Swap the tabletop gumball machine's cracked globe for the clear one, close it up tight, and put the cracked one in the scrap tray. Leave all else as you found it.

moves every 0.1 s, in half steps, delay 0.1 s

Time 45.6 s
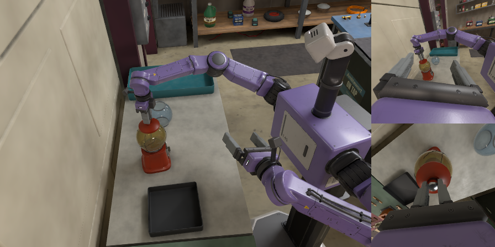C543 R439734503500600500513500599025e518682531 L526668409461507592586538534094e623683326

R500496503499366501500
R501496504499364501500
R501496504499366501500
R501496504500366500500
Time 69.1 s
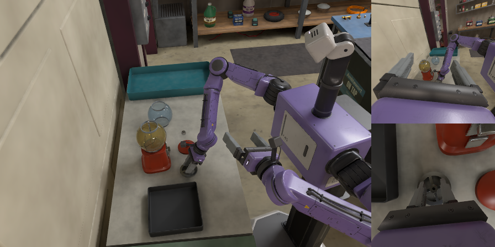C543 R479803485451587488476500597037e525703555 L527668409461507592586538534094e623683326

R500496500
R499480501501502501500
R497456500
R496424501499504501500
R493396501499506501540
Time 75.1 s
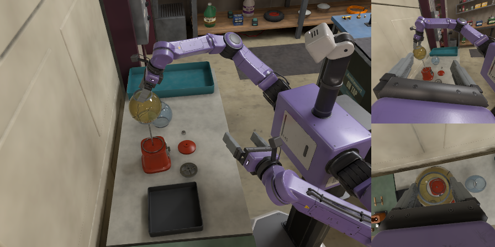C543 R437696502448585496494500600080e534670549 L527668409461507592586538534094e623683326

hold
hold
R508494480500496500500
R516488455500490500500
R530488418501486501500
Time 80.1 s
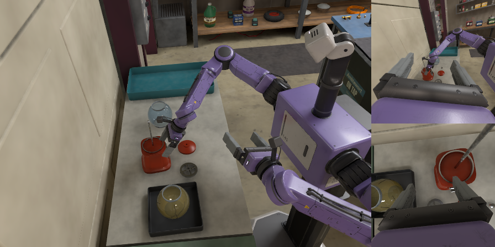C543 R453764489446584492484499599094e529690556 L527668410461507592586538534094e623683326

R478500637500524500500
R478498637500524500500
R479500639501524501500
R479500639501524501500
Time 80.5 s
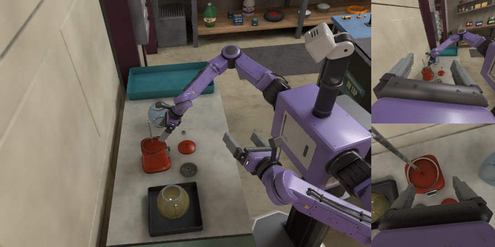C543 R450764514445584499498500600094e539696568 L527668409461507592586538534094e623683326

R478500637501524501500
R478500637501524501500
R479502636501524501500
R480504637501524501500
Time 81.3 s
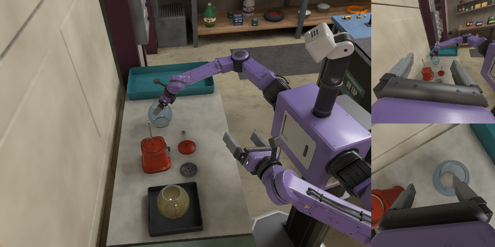C543 R442765564446583516527500596094e552709577 L527668410461507592586538534094e623683326

R490508576501524501500
R492506554501522501500
R495504528501516501500
hold
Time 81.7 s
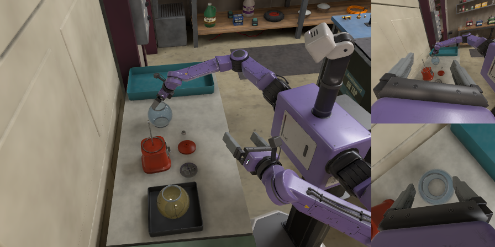C543 R440767577449583523541500591094e551708576 L527668410461507592586538534094e623683326

hold
hold
R497506503
R494516506
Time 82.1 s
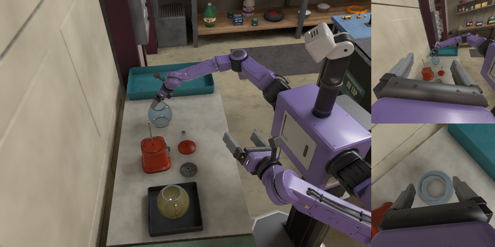C543 R440767578449582525543499590094e550707576 L527668409461507592586538534094e623683326

R494528506
R497534503
R500530500499500501500
R500520500
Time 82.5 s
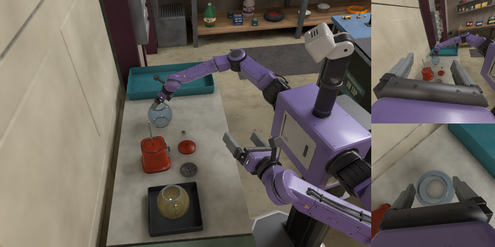C543 R439772579449582525543499590094e548706575 L526668409461507592586538534094e623683326

R500510500
hold
hold
hold
R500500500500500500481
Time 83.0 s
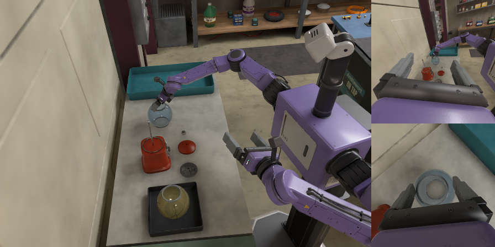C543 R439774579448582524543500590094e548706575 L527668409461507592586538534094e623683326

hold
hold
hold
R500496500
R500488500
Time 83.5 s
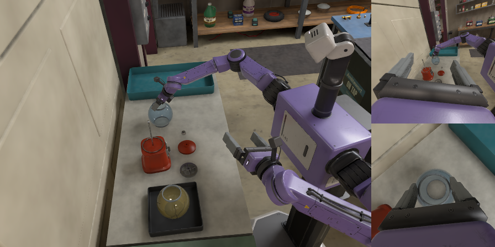C543 R439774579448582524543500590080e548706575 L527668409461507592586538534094e623683326

R500472500
R500454500
R501446499500500500500
R501448499
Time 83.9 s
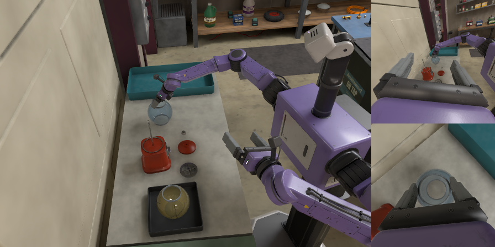C543 R439769579449582524543500590080e549707575 L526668410461507592586538534094e623683326

R501462499
hold
hold
hold
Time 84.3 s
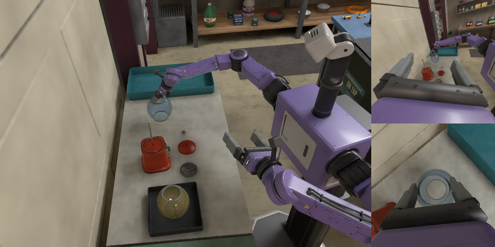C543 R439763579449582524543500590080e550707576 L527668410461507592586538534094e623683326

R500476497500496500500
R500450492500492500500
R500414477500488500500
R500392463500488500500
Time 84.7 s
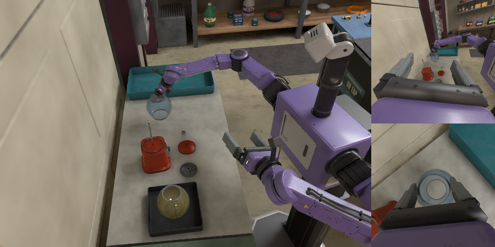C543 R439758578448582523540500592080e551707576 L526668410461507592586538534094e623683326

R498378451500488500500
R498376442500490500500
R498378434500490500500
R498382428500490500500
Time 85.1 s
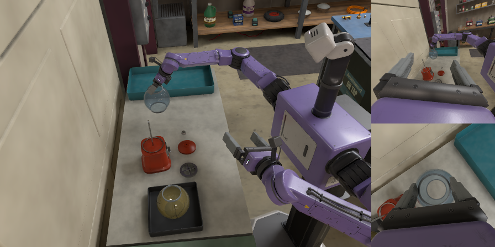C543 R439737569447583519533500594080e550704576 L527668410461507592586538534094e623683326

R498384422500488500500
R498388419500488500500
R498392417499488501500
R499394412500488503500
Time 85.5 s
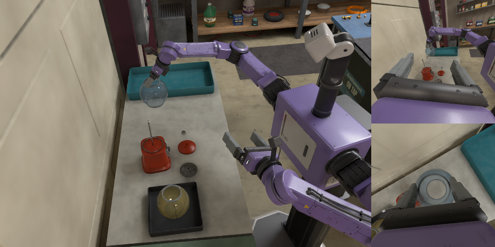C543 R438716555446583515526500596080e546694572 L526668410461507592586538534094e623683326

R498400408501488501500
R497406400500488500500
R497422391500490500500
R497442383500490500500
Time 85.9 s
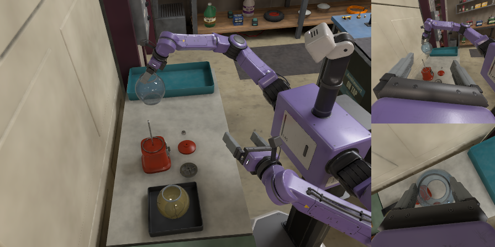C543 R438698538445583511519500598080e542681565 L527668410461507592586538534094e623683326

R497480377501488501500
R496518376500488500500
R497552380499488501500
R497574394499488501500
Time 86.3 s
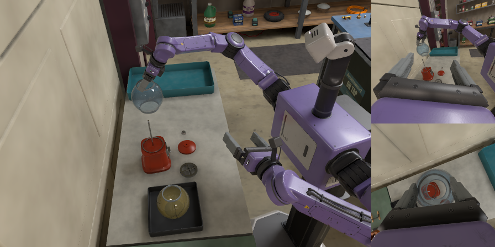C543 R437696516444582508513499599080e537674556 L527668409461507592586538534094e623683326

R499598424500488500500
R499616455500488500500
R501630482499488499500
R500632497499488499500
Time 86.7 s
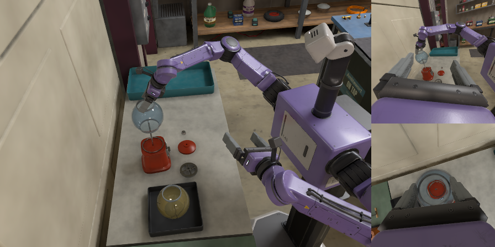C543 R437714502443582504505499600080e533677553 L526668409461507592586538534094e623683326

R501622504499490499500
R501604501500490500500
R503576500500488500500
R503552497500488500500
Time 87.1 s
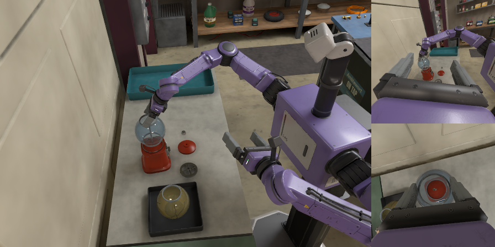C543 R436735503443582499499500600080e531685557 L526668410461507592586538534094e623683326

R503526500
hold
hold
hold
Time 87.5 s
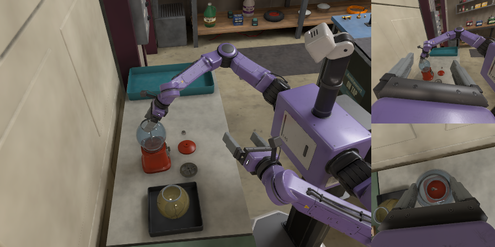C543 R437740502443582497494500600080e532688558 L526668410461507592586538534094e623683326

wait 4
R497500500
R496502499
R496506499
R499508499
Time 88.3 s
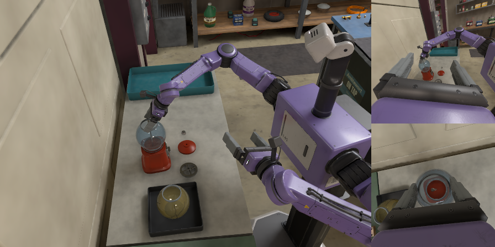C543 R436740502443582497494500600080e531688558 L527668410461507592586538534094e623683326

R500514500
R501516501
hold
hold
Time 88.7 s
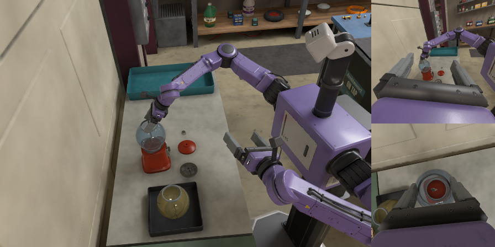C543 R436741502443582496494500600080e531689558 L527668409461507592586538534094e623683326

hold
hold
hold
R497506500
R497498500
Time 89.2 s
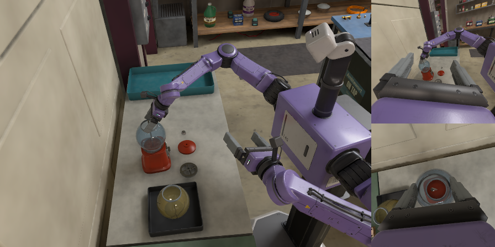C543 R436741502443582496494501600080e531689559 L527668409461507592586538534094e623683326

R497492500
R499488501
hold
R503492500
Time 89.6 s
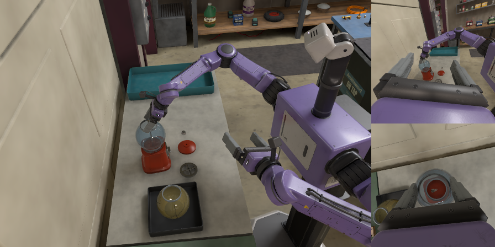C543 R436741502444583497494500600080e531688558 L526668409461507592586538534094e623683326

hold
hold
hold
hold
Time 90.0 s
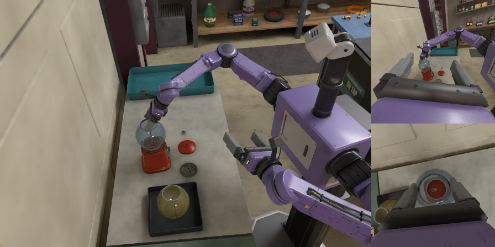C543 R436740502443582497494500600080e531688558 L527668410461507592586538534094e623683326

hold
hold
hold
R503500500
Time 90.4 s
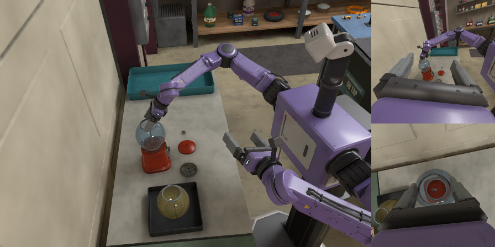C543 R436740502443582497494500600080e531688558 L527668410461507592586538534094e623683326

R504502501
R503506503
R503510503
R501514501
R501516499
